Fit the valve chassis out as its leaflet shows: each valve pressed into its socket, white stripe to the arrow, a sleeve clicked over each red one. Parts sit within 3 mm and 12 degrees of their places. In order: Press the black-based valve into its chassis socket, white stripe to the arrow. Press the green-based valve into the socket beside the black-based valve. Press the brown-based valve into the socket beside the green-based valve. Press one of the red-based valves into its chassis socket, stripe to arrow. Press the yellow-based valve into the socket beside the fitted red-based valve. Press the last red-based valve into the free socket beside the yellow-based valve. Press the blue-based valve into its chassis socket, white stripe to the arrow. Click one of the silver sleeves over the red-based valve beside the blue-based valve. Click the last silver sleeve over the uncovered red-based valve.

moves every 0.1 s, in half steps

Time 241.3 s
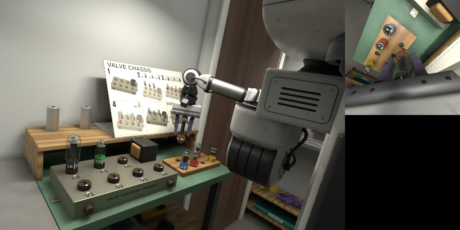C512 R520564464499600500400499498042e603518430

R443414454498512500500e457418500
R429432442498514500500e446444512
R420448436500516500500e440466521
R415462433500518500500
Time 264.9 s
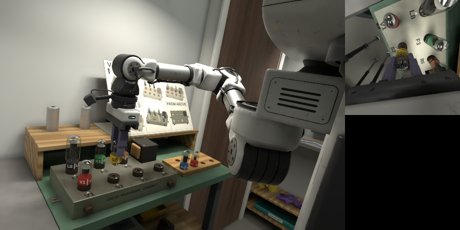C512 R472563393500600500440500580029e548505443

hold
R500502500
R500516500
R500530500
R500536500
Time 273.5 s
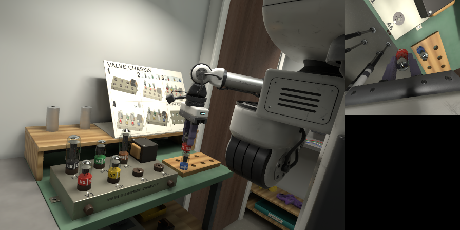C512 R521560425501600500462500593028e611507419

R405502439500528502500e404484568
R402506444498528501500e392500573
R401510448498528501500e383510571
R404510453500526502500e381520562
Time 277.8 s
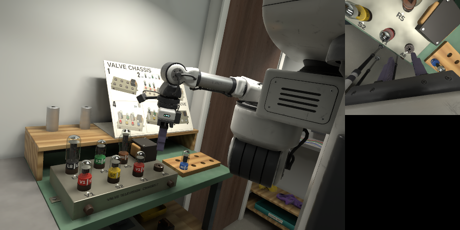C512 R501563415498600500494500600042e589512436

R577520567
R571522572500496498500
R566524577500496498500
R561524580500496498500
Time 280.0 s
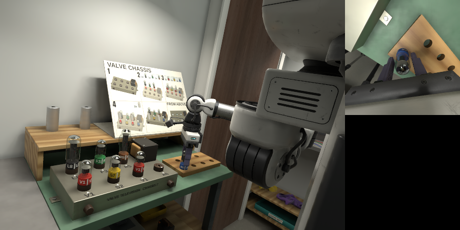C512 R527586447501600500488500599042e614534424

R500500500500500500460
R500500500500500500460
R500500500500500500460
R500500500500500500466
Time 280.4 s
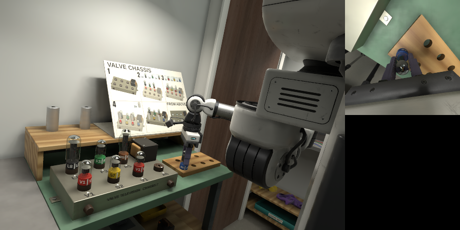C512 R527586447501600500488500599029e614534424

hold
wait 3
R500484500
R500466500
R500438500e500478500
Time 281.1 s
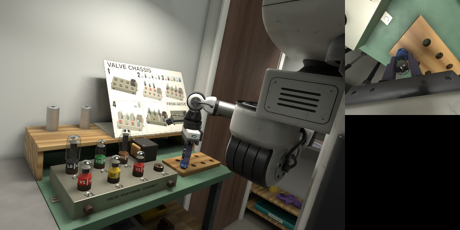C512 R527584447500600500488500599029e614532424

R499416498
R489414487500492500500e489444502
R474424471500484500500e485426501
R454440450500474500500e471436512
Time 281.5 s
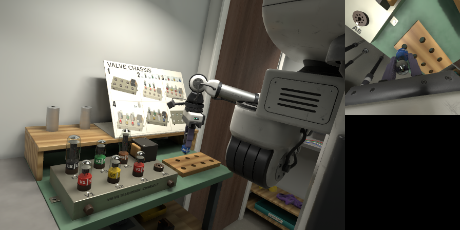C512 R524566445500600500482500598029e611521424

R440452432500464500500e457458525
R431464424500458502500e445474534
R430472422500458502500
R437486428500462500500
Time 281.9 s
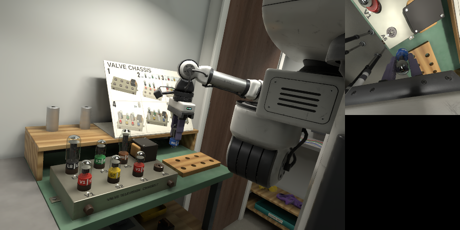C512 R513558432500600501459499591029e600514431

R448500441500468500500
R467516464498480501500
R485524484498492501500
R495518497
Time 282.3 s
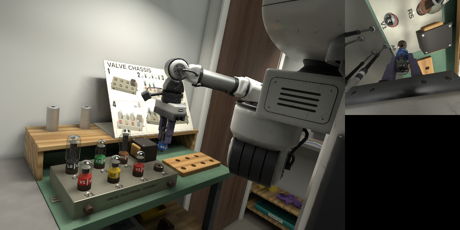C512 R503560421500600500442500581029e592513436

hold
R500500500
hold
hold
hold
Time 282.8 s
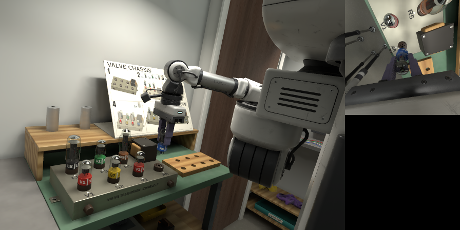C512 R503561421499600500442500581029e592514436

R500526500500498498500
R500548500
R500550500
R500540500
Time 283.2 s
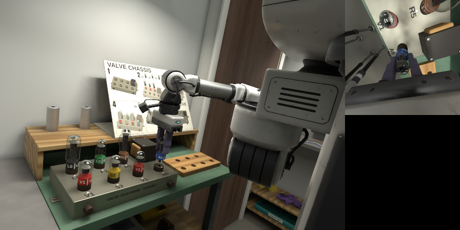C512 R503569421500600500441500581029e591517437

R500532500
R500530500
R500530500
R500530500
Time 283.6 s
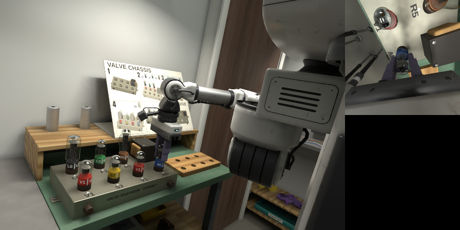C512 R503575421500600500441500581029e592520438

R500528500
R502532500
R502534500
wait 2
R502514500
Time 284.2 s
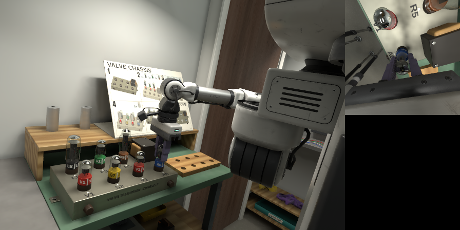C512 R503575421500600500441500581029e591520438

R500498500
R500494500
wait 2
R502494500500500500514
hold
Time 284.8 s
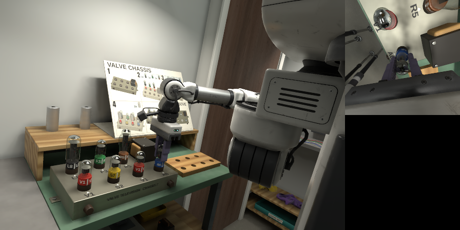C512 R503575421500600500441500581029e591520438

hold
hold
hold
hold
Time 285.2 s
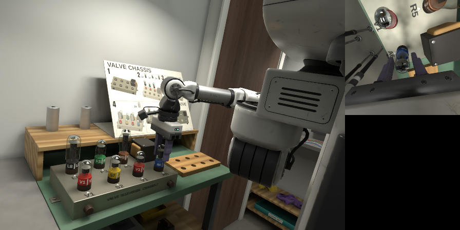C512 R503574421500600500441500581043e592519437

R498498500
R500484500
R498464500
R489438502
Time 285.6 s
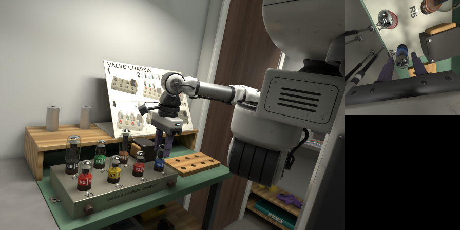C512 R503569421500600500441500581043e591518437

R473420502502498499515
R446422504
R421436506503498497500
R403454510503498497500
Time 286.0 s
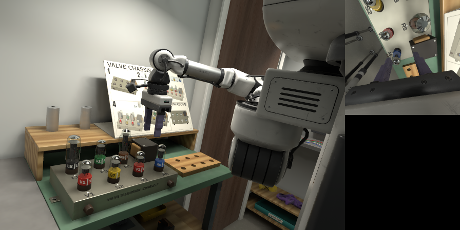C512 R490553422502600502440500580058e579508439

R394468512503496497500
R392476516503496497500
R391480520503496497500
R390484523503498497500
